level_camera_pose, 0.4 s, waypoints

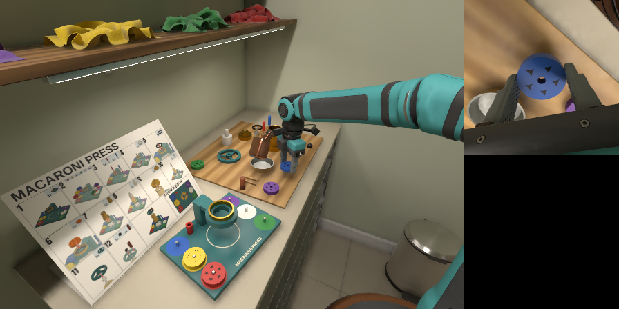R 189 501 725, 0 100 0, 36 0 -93, 55. Camera 559, -2 52 85, 100 4 0
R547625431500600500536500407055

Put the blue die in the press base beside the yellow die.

R517609405500600499574500432045
